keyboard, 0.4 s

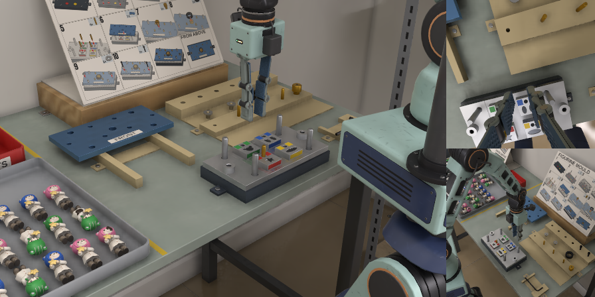R 73 531 1153, 0 100 0, 73 0 68, 26. Base. Camera 1436, 1 48 88, 100 -2 0

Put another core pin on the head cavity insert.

> a16 f7 w90
